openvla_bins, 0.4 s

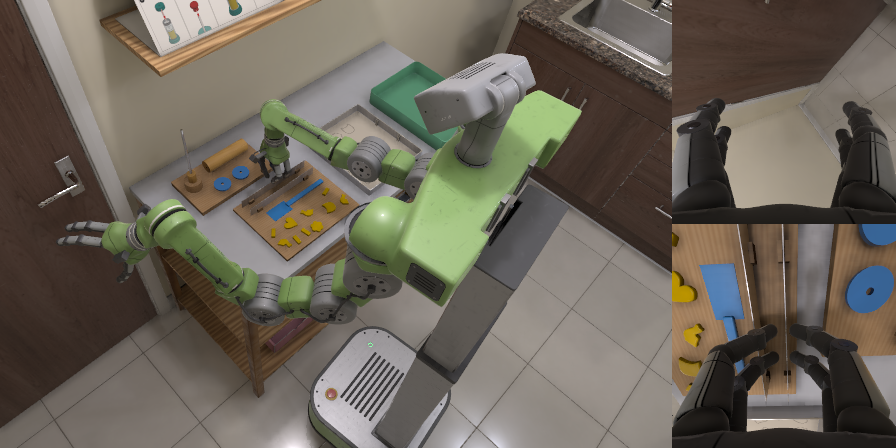R -198 -159 1660, -9 60 80, -70 -61 38, 13, tips 18 -14 146, 18 14 147, -18 14 147, -18 -14 147. L -516 65 1111, -81 26 53, 57 58 58, 126, tips 18 74 147, 18 -74 147, -18 -74 147, -18 74 147. Base. Camera 2190, 8 -58 -81

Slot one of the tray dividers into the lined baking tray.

127 128 129 130 128 126 26 128 128 128 128 128 128 128 128 128 128 128 128 128 128 128 128 128 128 255 128 128 128 128 128 128 128 128 128 128 128 128 128 128 128
